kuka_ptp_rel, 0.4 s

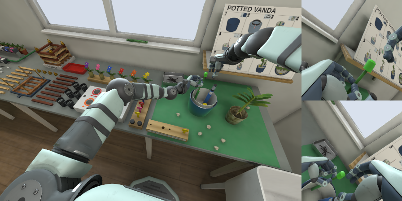R joints 141 11 26 80 25 -24 -21, 636 -147 1088, -1 0 -100, 99 16 -1, 30, tips 13 18 104, 20 61 105, 5 61 105, -8 34 55. L joints 94 -2 33 58 -35 23 33, 669 -135 999, 14 -99 -4, -99 -14 0, 0, tips 15 -31 90, 16 -44 92, 6 -38 53, -9 -36 47. Torso joints 719. Base. Head 15 51. Camera 129 18 1446, 60 16 -78, 25 -97 0

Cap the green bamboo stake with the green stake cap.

R: PTP_REL {A1 -7.32, A2 -8.87, A3 -2.75, A4 -15.90, A5 2.13, A6 -10.70, A7 -1.91}
R: GRIP(30.2)
L: PTP_REL {A1 -0.04, A2 -0.01, A3 0.00, A4 -0.08, A5 0.01, A6 -0.05, A7 0.03}
L: GRIP(0.2)
